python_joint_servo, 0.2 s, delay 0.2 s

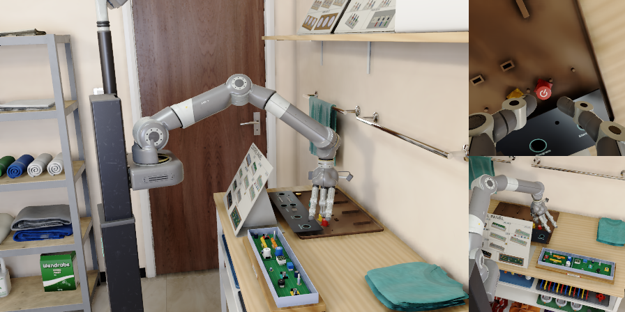R joints -3 64 -42 75 22 67 66, 670 -255 68, -4 -5 -100, -62 -78 7, 26, tips 0 -26 175, 30 125 157, 0 24 178, -30 121 160. Torso joints 822. Base. Camera -190 -1717 738, 31 92 -26, 94 -33 -4
arm.servo_j([-0.053, 1.122, -0.733, 1.305, 0.389, 1.178, 1.151])
arm.gripper.move(0.026)
arm.move_thumb(0.000, -0.026, 0.175)
arm.move_index(0.030, 0.125, 0.157)
arm.move_middle(0.000, 0.024, 0.178)
arm.move_ring(-0.030, 0.121, 0.160)
torso.move(0.822)
base.move(0.000, 0.000, 0.000)

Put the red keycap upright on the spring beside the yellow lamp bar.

arm.servo_j([-0.055, 1.125, -0.732, 1.299, 0.393, 1.176, 1.157])
arm.move_thumb(0.000, -0.025, 0.175)
arm.move_index(0.030, 0.125, 0.156)
arm.move_middle(0.000, 0.023, 0.178)
arm.move_ring(-0.030, 0.126, 0.156)
